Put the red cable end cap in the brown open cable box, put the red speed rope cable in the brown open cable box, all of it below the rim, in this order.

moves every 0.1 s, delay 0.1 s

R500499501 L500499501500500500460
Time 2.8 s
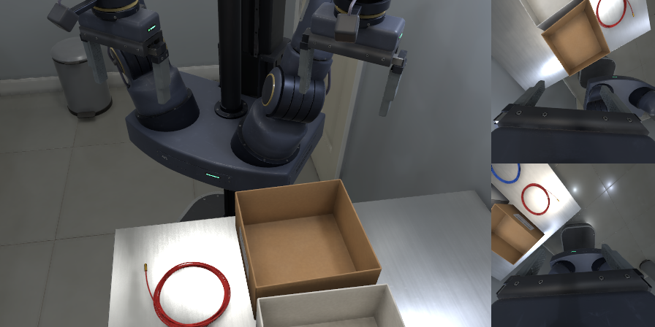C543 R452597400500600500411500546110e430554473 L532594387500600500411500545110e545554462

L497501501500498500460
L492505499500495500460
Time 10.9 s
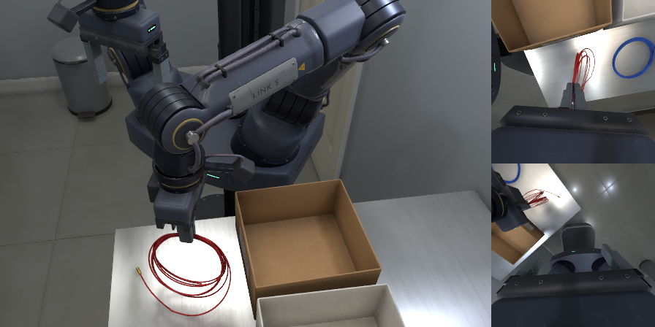C543 R452597400500600500411500546110e430554473 L474636360499600500484500401003e538567404

L499445497500504500500
L500444499500506500500e494499500
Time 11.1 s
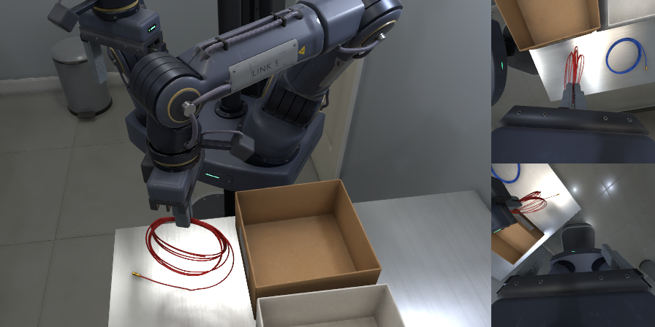C543 R452597400500600500411500546110e430554473 L474625359500600500483500402003e537566406

L500442501499508500500e492500498
L500444501499509499500
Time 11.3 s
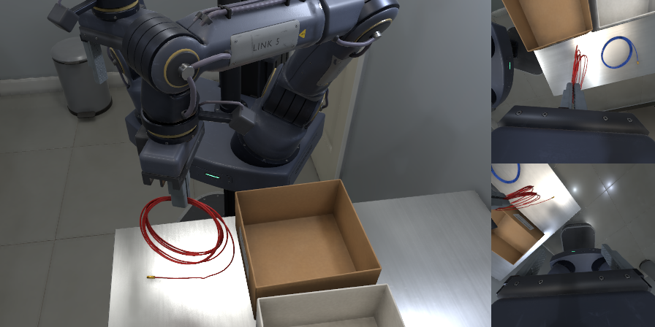C543 R452597400500600500411500546110e430554473 L474614358499600500478500402003e536565406

L500443502499510500500
L502445502498510500500
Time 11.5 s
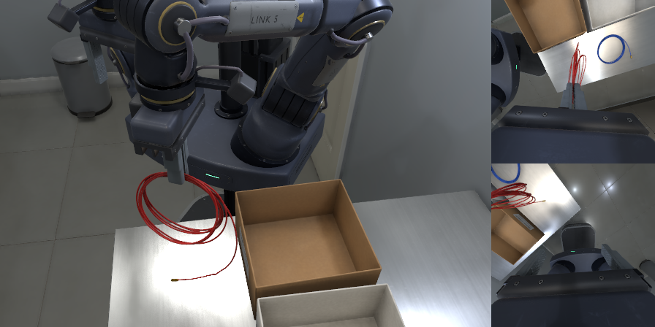C543 R452597400500600500411500546110e430554473 L474602358499600499471499404003e534565406

L510448504495509501500
L519454507493509502500e500486522
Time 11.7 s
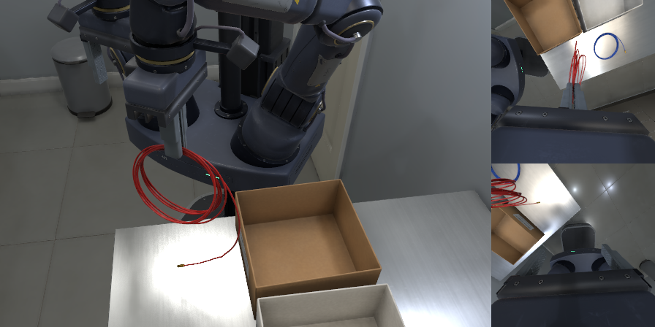C543 R452597400500600500411500546110e430554473 L474590358499600498465498406003e530565406

L533464512494509502500e512482534
L543477516497509500500e520484537
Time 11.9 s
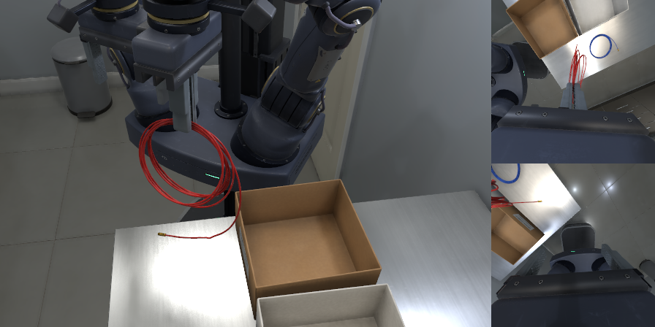C543 R452597400500600500411500546110e430554473 L479581360497600493459492409003e530562410

L549490516500509498500e525489534
L549497516501510497500
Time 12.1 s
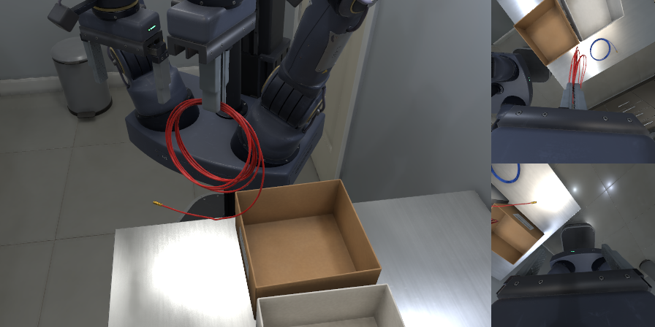C543 R452597400500600500411500546110e430554473 L489578363496600492453491412003e534559418

L545501515501508497500
L540501514501507498500
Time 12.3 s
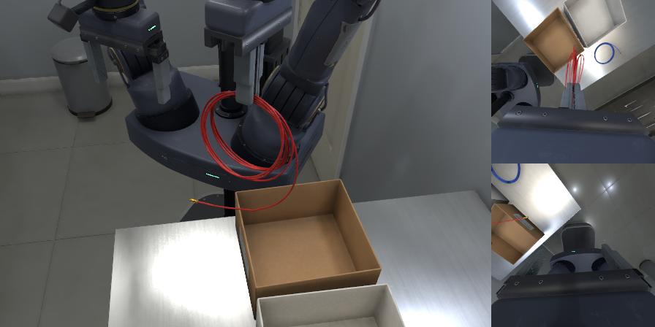C543 R452597400500600500411500546110e429554473 L499578366498600493446493416003e540557424

L532500512501504499500
L526500510501502499500
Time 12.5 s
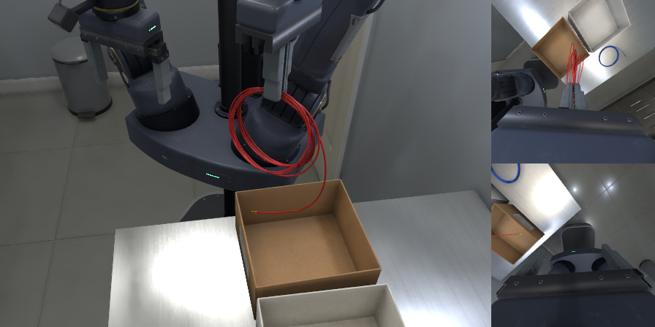C543 R452597400500600500411500546110e430554473 L509578369498600494443494418003e545556432

L519500508501501499500
L513499506
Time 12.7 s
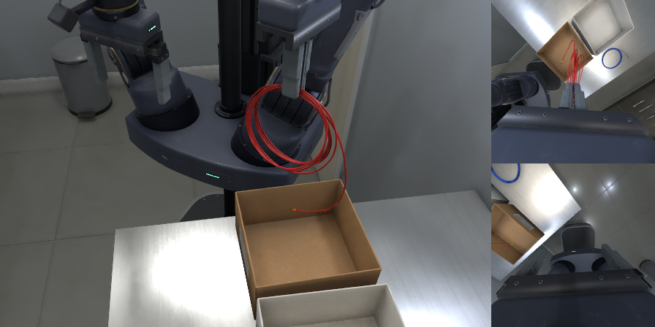C543 R452597400500600500411500546110e430554473 L512578370499600494442495418003e546556434

L507499503
L503499502
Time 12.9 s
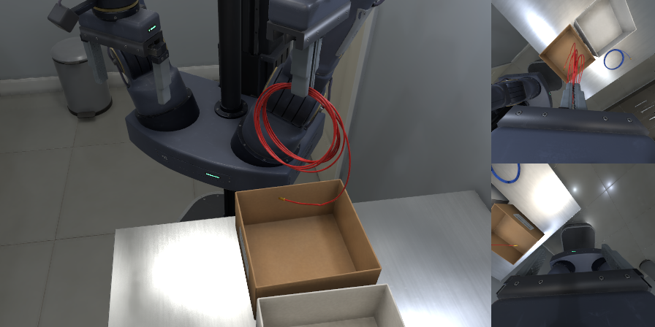C543 R452597400500600500411500546110e430554473 L515578371499600495442495419003e547555436

hold
hold
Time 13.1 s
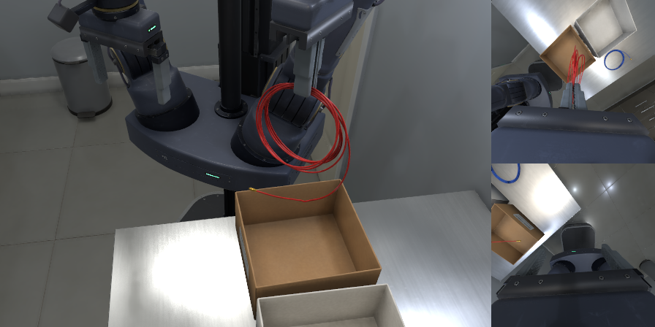C543 R452597400500600500411500546110e430554473 L515578371499600495442495419003e547555436

hold
hold
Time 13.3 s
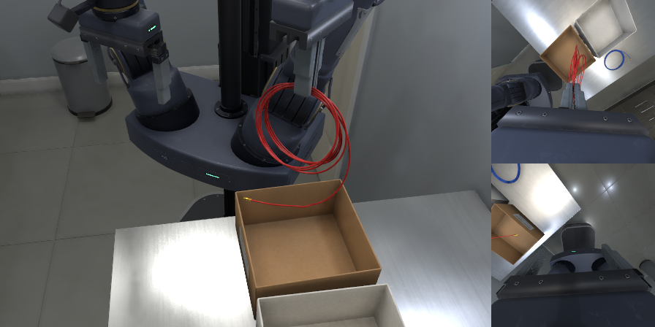C543 R452597400500600500411500546110e430554473 L515578371499600495442495419003e547555436

hold
hold
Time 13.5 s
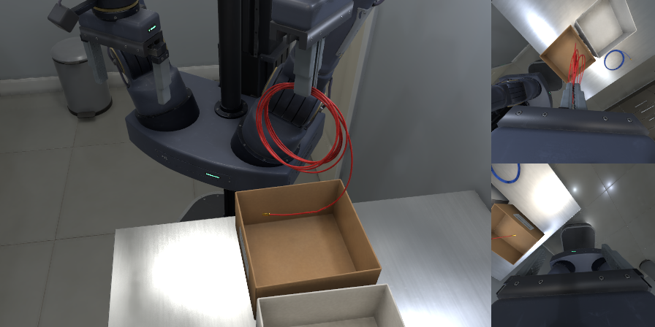C543 R452597400500600500411500546110e430554473 L515578371499600495442495419003e547555436

hold
hold
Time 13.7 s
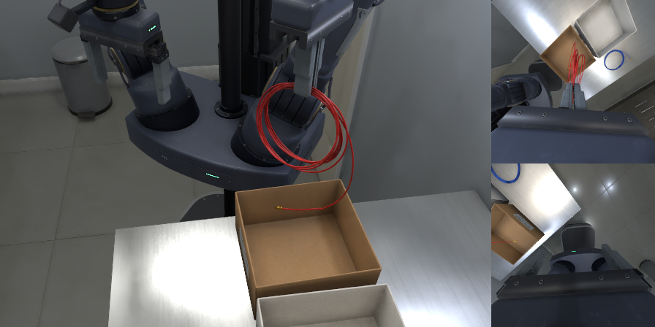C543 R452597400500600500411500546110e430554473 L515578371499600495442495419003e547555436

hold
hold
